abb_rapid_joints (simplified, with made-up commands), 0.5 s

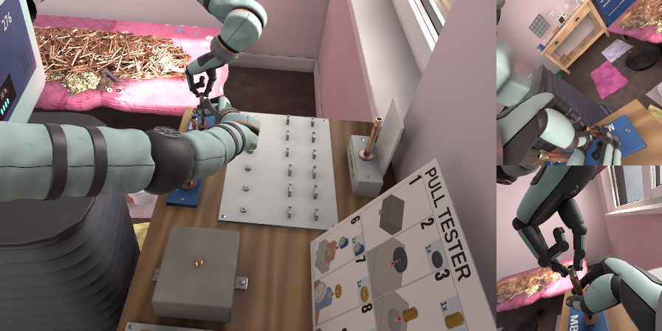R joints 76 -5 -97 42 -16 46 131, 354 260 59, -76 46 -45, 52 86 0, 0, tips 13 30 105, 14 47 105, 5 37 62. L joints 65 64 -70 103 -110 120 15, 361 256 109, 0 -1 -100, 100 9 0, 1, tips 13 -29 104, 14 -48 105, 5 -37 54. Torso joints 262. Base. Camera 387 -512 668, 8 68 -72, 100 -8 4
T_ROB_R: MoveAbsJ [76.3,-4.8,-97.3,41.7,-16.1,46.1,130.7], v10, fine, tool0;
T_ROB_R: g_MoveTo 0.0;
T_ROB_R: Set_thumb [12.9,30.3,104.6];
T_ROB_R: Set_index [13.7,47.4,104.9];
T_ROB_R: Set_middle [5.1,36.7,62.5];
T_ROB_L: MoveAbsJ [65.2,64.4,-70.4,103.0,-110.3,120.3,15.1], v10, fine, tool0;
T_ROB_L: g_MoveTo 0.5;
T_ROB_L: Set_thumb [13.1,-29.3,104.1];
T_ROB_L: Set_index [13.9,-47.8,105.1];
T_ROB_L: Set_middle [5.2,-37.1,54.2];
Set_torso [262.4];
Set_base [0.0,0.0,0.0];

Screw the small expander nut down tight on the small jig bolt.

T_ROB_R: MoveAbsJ [76.3,-4.8,-97.3,41.7,-16.1,46.0,130.7], v10, fine, tool0;
T_ROB_R: Set_thumb [13.0,31.0,104.1];
T_ROB_R: Set_index [13.7,47.8,105.0];
T_ROB_R: Set_middle [5.3,36.6,63.1];
T_ROB_L: MoveAbsJ [84.6,58.9,-94.7,113.6,-128.3,124.8,-23.7], v200, fine, tool0;
T_ROB_L: g_MoveTo 0.4;
T_ROB_L: Set_thumb [13.8,-39.9,100.6];
T_ROB_L: Set_index [15.5,-36.6,101.0];
T_ROB_L: Set_middle [5.2,-37.6,53.1];
Set_base [-0.1,0.0,0.0];
